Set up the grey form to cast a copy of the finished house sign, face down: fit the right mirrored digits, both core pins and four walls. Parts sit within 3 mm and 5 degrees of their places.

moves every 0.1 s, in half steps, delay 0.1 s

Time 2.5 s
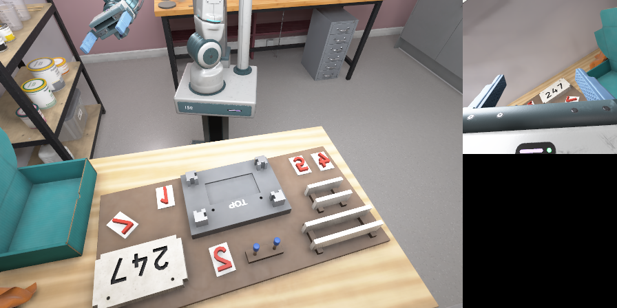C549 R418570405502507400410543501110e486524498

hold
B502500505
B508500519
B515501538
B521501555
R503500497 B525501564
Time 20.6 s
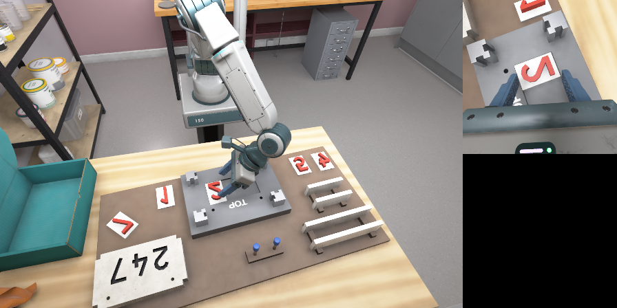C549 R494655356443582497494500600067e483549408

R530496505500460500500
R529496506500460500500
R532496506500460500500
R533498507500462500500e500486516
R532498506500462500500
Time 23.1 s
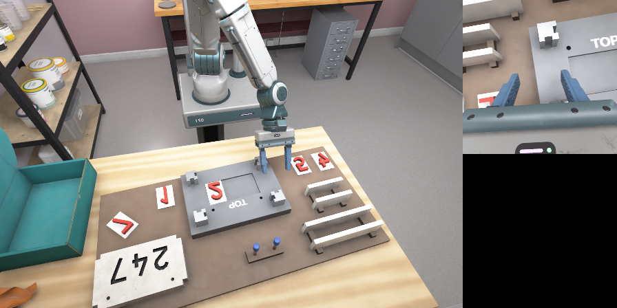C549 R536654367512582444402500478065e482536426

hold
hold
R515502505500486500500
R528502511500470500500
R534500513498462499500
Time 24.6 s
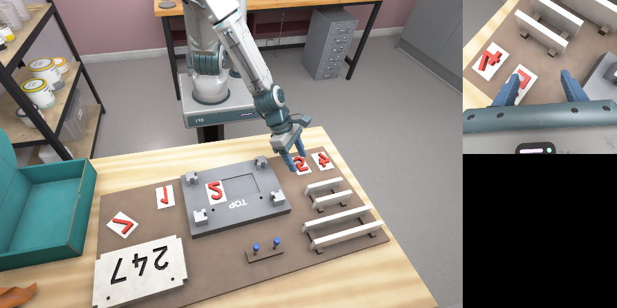C549 R556654376549582471449500414065e479538422

R531498519500460500500
R530500517500460500500
R530502517500462500500
R530500517501462498500
R528498516501462498500
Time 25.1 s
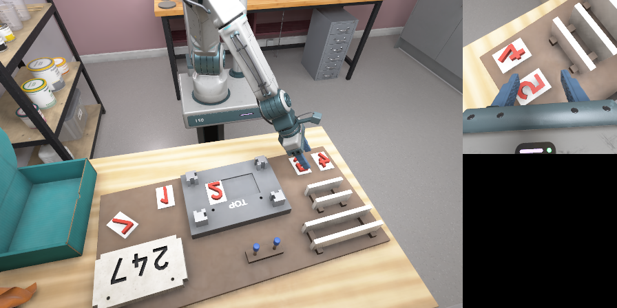C549 R563654380556582487479499402065e481540420

R528500516500460500500
R530502517500460500500
R530502517500462500500
R527502518500462500500
R525504516500460500500
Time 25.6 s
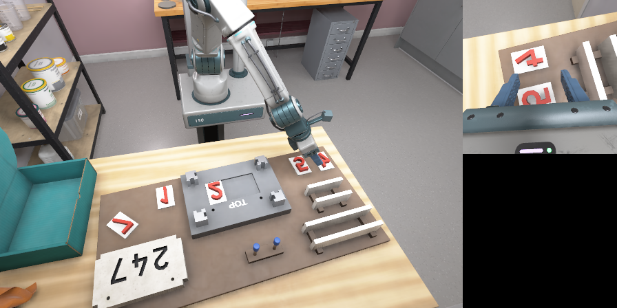C549 R571654384557582508514500401065e486543415

R527506518500460500500
R525508516500462500500
R525510516500462500500
R522514514500464500500
R519518511502470501500
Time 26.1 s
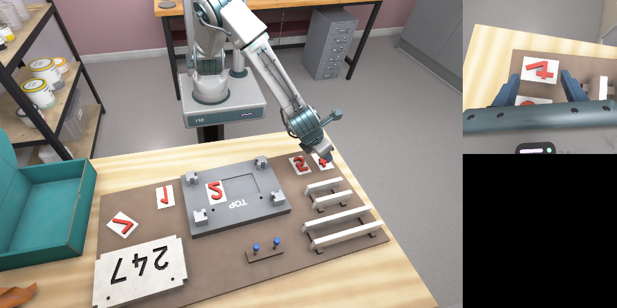C549 R578656389551582527548500412065e492549410

R513524509501480498500
R509526505501488498500
R503520503
hold
hold
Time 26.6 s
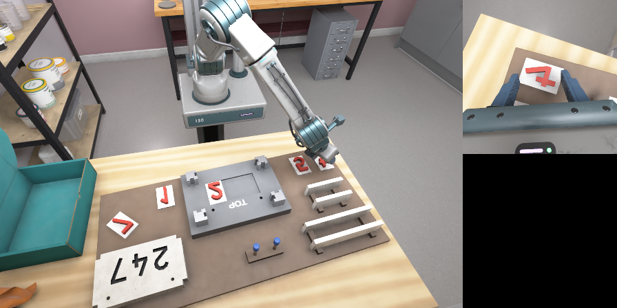C549 R581662391546582534559500419065e496556404

hold
R508514509499502502500
R518528518
R523532519
R518528513498502499500
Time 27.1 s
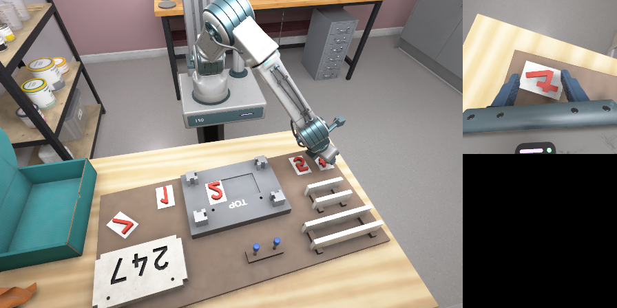C549 R583665393546582534559500419065e498557404

R508518506
hold
hold
hold
R500498500500500500460
R500498500500500500460
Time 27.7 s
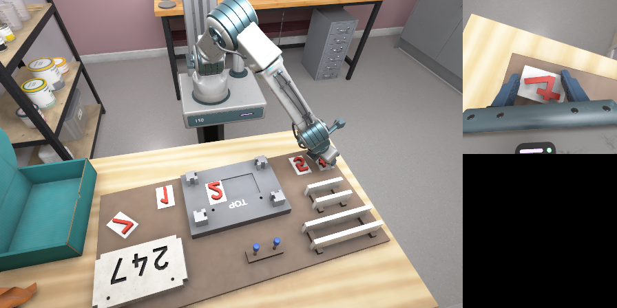C549 R585669394547582533558499418065e500559403

R500500500500500500460
R500500500500500500490
R500496500500500500490
R500476500500502500490
R498452499500506500500
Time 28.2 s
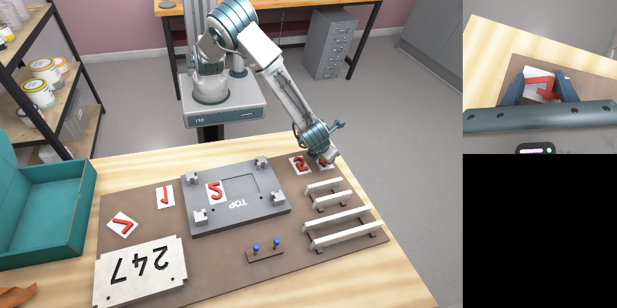C549 R585668394547582533558499418048e500559403

R490434494500518500500
R483432489500530500500
R475444484500536500500
R472460481500538500500
R468472478500540500500
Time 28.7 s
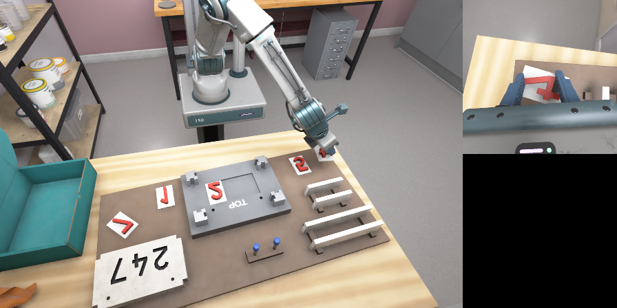C549 R580652391554582519535499406048e493545415

R467478480498540499500
R467484480498538499500
R466488479498538499500
R466490479500540500500
R464492480500540500500
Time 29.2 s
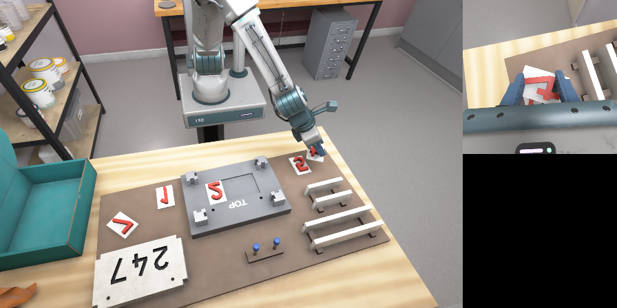C549 R572648386558582501504499400048e488539422

R464494480498538499500
R463496479498538499500
R461498478498540499500
R463498479500540500500
R463500479500538500500
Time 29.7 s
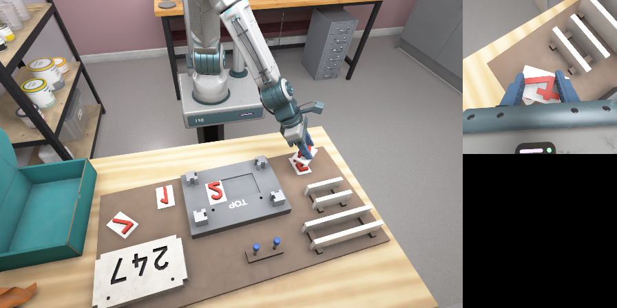C549 R561647380554581478465498406048e482534429

R463500479497538500500
R462500480497540500500
R462498480500540500500
R462498480500540500500e501492517
R460500479499540502500e507492516
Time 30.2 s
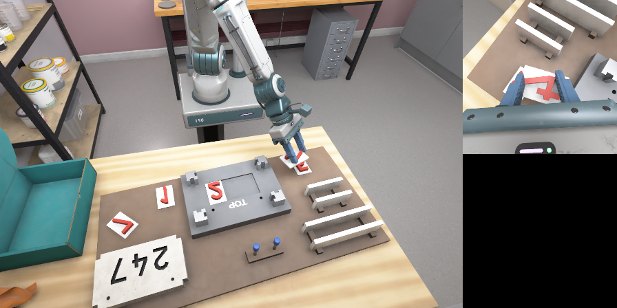C549 R551647375543581460434498424048e479533432

R459502481499538502500e510492516
R459500481499538502500
R460500482500540500500
R459500483500540500500
R459500483499540502500
